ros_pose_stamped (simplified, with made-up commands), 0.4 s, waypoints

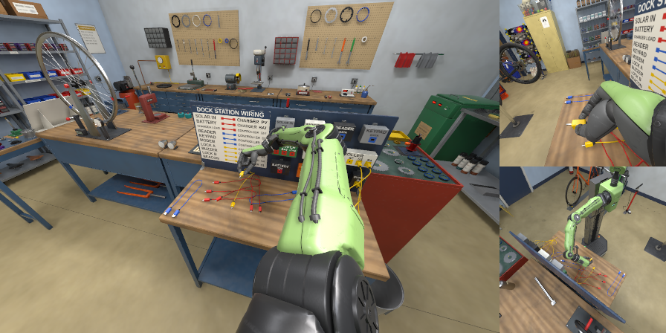R 407 -556 213, 0 71 -70, 100 0 0, 2, tips 14 35 124, 16 58 125, 7 45 62, -10 44 55. Base. Head -60 36. Camera 94 -76 647, 41 -70 -58, -86 -50 0
pose: {position: {x: 0.4072, y: -0.5555, z: 0.2127}, orientation: {x: -0.653, y: -0.652, z: -0.273, w: 0.271}}
gripper: {position: 0.0017}
thumb: {thumb_x: 0.0141, thumb_y: 0.0349, thumb_z: 0.1236}
index: {index_x: 0.0158, index_y: 0.0582, index_z: 0.1247}
middle: {middle_x: 0.0068, middle_y: 0.0449, middle_z: 0.0619}
ring: {ring_x: -0.0101, ring_y: 0.0437, ring_z: 0.0548}
base: {forward: 0.0000, left: 0.0000, turn_left: 0.000}
head: {pan: -1.044, tilt: 0.620}

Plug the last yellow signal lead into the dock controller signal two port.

pose: {position: {x: 0.4068, y: -0.5552, z: 0.2542}, orientation: {x: -0.655, y: -0.652, z: -0.272, w: 0.269}}
gripper: {position: 0.0000}
thumb: {thumb_x: 0.0171, thumb_y: 0.0549, thumb_z: 0.1166}
index: {index_x: 0.0191, index_y: 0.0395, index_z: 0.1168}
middle: {middle_x: 0.0068, middle_y: 0.0449, middle_z: 0.0620}
ring: {ring_x: -0.0101, ring_y: 0.0437, ring_z: 0.0558}
